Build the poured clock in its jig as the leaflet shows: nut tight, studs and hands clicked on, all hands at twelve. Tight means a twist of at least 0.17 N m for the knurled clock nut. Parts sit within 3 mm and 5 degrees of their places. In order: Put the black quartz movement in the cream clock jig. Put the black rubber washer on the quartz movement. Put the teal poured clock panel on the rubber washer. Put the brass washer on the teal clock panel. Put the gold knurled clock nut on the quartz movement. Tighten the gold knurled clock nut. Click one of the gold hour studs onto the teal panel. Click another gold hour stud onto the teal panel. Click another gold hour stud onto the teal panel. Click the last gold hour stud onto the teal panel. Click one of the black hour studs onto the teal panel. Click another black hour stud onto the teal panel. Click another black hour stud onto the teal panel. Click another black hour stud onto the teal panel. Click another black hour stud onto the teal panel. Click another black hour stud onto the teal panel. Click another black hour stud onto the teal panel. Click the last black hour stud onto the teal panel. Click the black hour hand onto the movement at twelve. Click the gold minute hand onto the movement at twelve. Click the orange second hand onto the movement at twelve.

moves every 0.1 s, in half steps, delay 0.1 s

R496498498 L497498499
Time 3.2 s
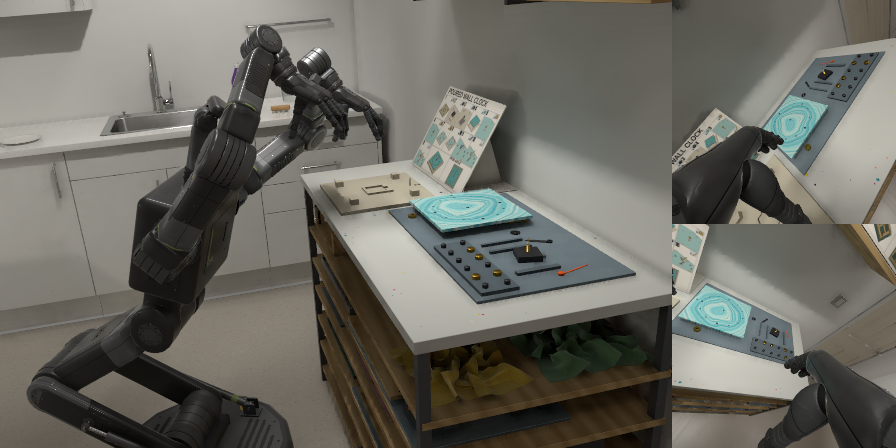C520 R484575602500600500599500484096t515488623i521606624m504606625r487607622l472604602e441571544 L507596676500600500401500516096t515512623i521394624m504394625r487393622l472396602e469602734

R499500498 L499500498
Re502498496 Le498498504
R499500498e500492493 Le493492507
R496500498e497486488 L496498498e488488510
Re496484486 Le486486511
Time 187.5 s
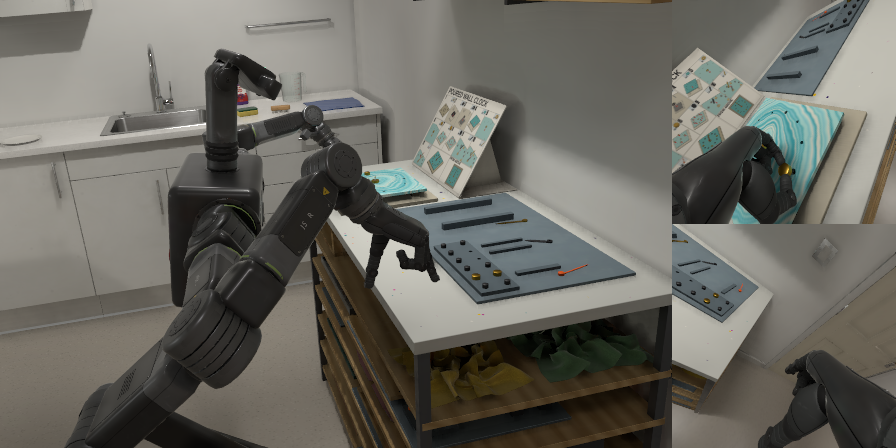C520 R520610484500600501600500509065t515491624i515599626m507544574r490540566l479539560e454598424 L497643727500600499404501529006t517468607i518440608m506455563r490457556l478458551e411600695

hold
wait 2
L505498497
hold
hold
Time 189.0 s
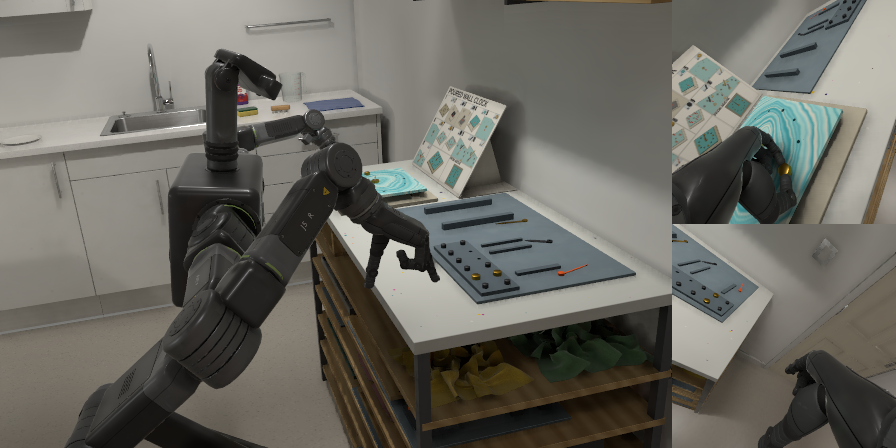C520 R520610483500600501600500509065t515491624i515599626m507544574r490540566l479539560e455598424 L497646727500600500404500529006t517468607i518440608m506455563r490457556l478458551e411600695

hold
hold
hold
L502500499
L502504499
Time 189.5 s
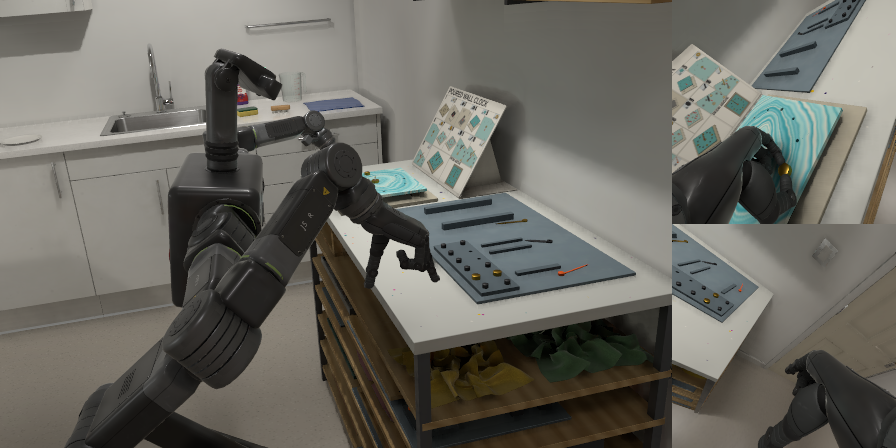C520 R520610483500600501600500509065t515491624i515599626m507544574r490540566l479539560e455598424 L497647727500600500404500529006t517468607i518440608m506455563r490457556l478458551e411600695

L502506499
L501504497
L502504499
hold
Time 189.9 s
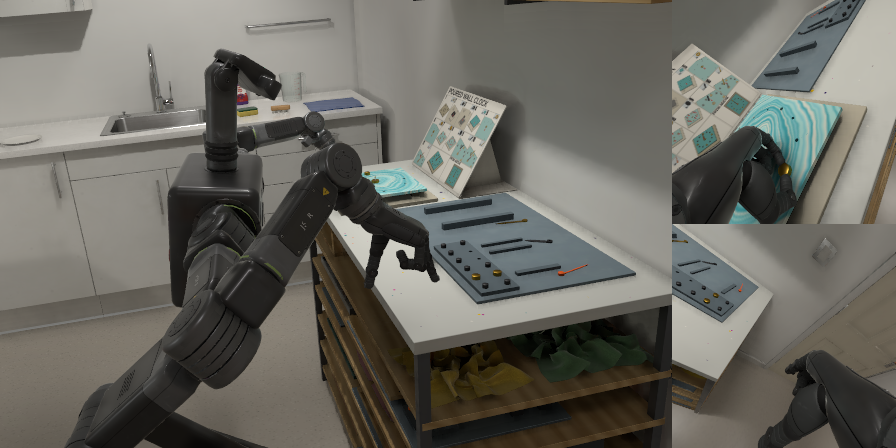C520 R520610483500600501600500509065t515491624i515599626m507544574r490540566l479539560e455598424 L497648727501600500404501528006t517468607i518440608m506455563r490457556l478458551e411600695

L503502498
L503498498
L503496498
L502494499
hold
L502494499
hold
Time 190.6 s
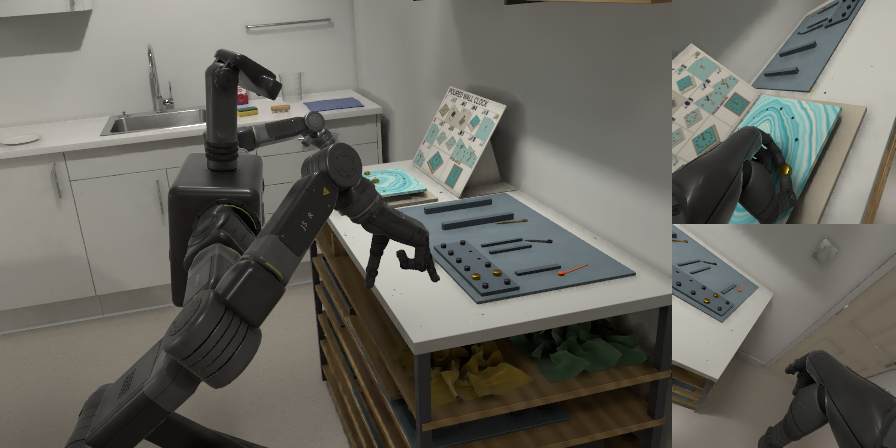C520 R520610484500600501600500509065t515491624i515599626m507544574r490540566l479539560e455598424 L497647727500600500404500529006t517469607i518440608m506455563r490457556l478458551e411600695

hold
L503498498t499496498i502508496
L503500498t500499500i501503499
Lt500501500i500499500
L502496496t500502500
L503478493t500502499i499498499
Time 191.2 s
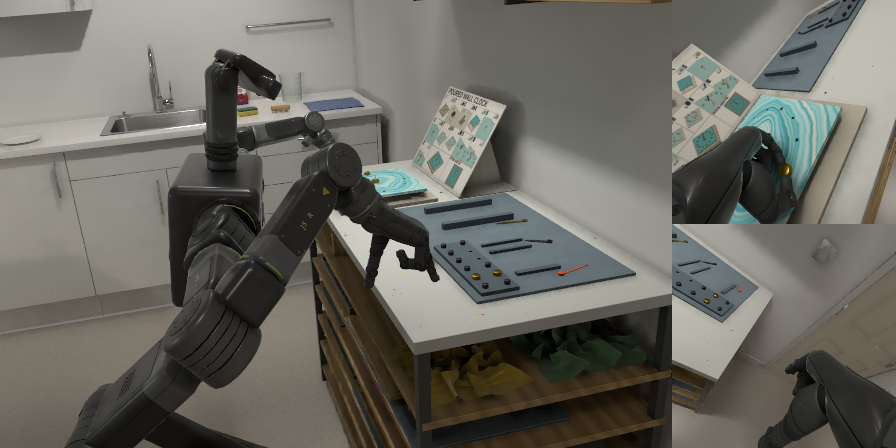C520 R520610483500600501600500509065t515491624i515599626m507544574r490540566l479539560e455598424 L497647727501600500404501528007t517469607i519440608m506455563r490457556l478458551e411600695

L506458487t500502499i500497499
L517448463t500504500i499494500m500500502r500501501l500501501
L529448434t500502500m500501506r500501502e500504500
L538464411m500502507r500502506l500501504
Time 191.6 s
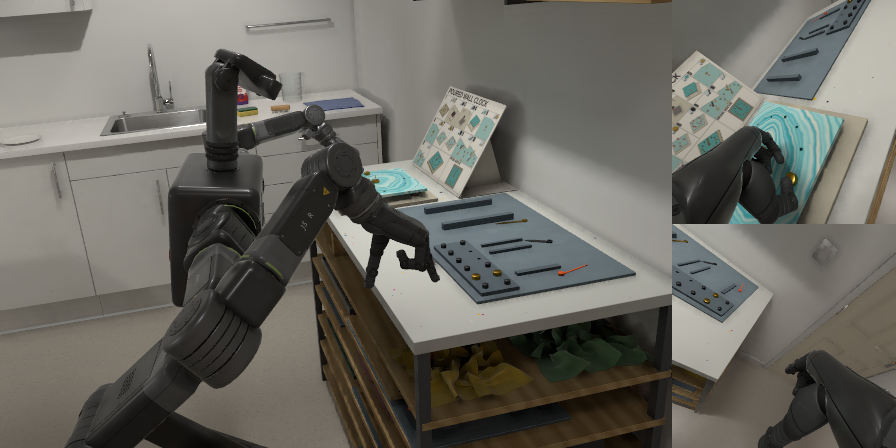C520 R520610484500600500600500509065t515491624i515599626m507544574r490540566l479539560e455598424 L499640723501600500404501528011t517472606i518436608m506455563r490457556l478458551e410599695

L543482401m500501507r500501504l501502506
L546494394m500500505r500502507
L546498394m500499504r500501505l500500503
L546500394r500501504l500500502
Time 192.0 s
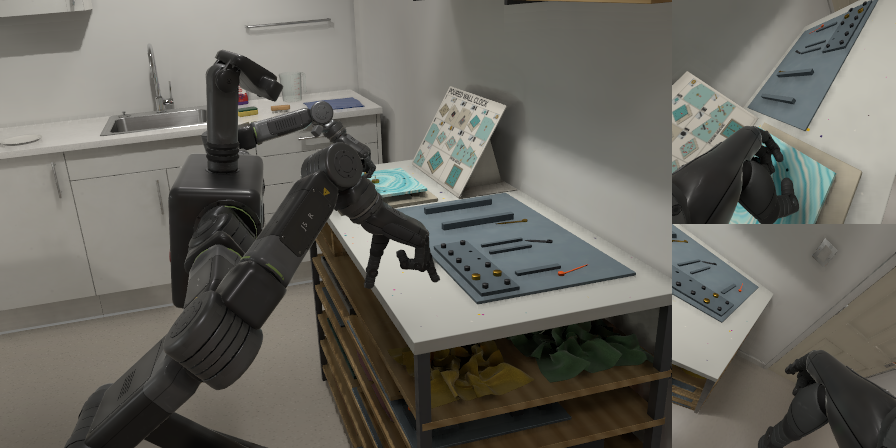C520 R520610483500600501600500509065t515491624i515599626m507544574r490540566l479539560e455598424 L507636703500600500404500528013t517473607i517433608m506457572r490459561l479460557e411599695

L546500394r500500502l500500502
L544500395
L546498394
L546498394l501501501
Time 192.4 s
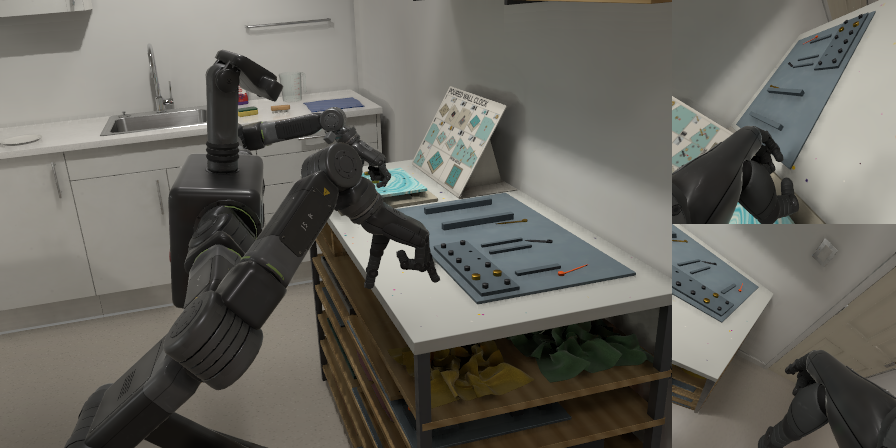C520 R520610483500600501600500509065t515491624i515599626m507544574r490540566l479539560e455598424 L517636681500600500404500528014t517473607i517433608m506456574r490460566l478460559e418599697

L547498396
L546500394
L544500395e589504502
L544498395e598498493
